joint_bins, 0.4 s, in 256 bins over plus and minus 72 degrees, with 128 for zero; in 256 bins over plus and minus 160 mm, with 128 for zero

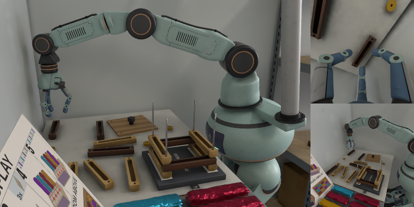R joints 15 55 43 3 73 -13, 638 -171 99, -1 1 -100, 100 -4 -1, 56, tips 0 -36 147, 31 18 147, -31 18 147. Torso joints 248. Base. Camera 537 885 444, -26 -92 -31, -96 27 0

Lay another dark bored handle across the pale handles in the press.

129 147 98 128 139 127 100 128 128 128 128 128 128 128 128 128 128 128 128 128
